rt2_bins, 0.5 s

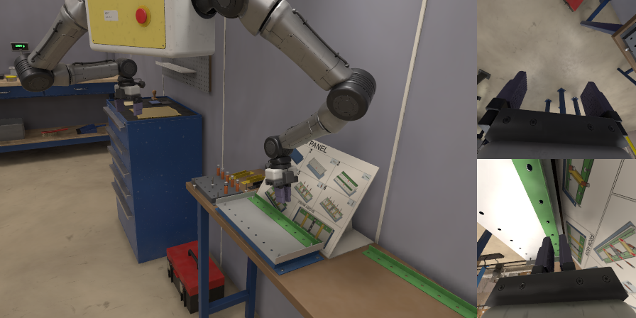R 241 -317 104, -13 -23 -96, 87 -50 0, 12. L 264 411 290, 0 0 -100, 0 -100 0, 94. Base. Camera -724 -710 625, 81 48 -35, 52 -85 3

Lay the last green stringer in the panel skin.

0 129 129 143 170 104 126 222 128 128 128 128 128 128 0 128 128 128
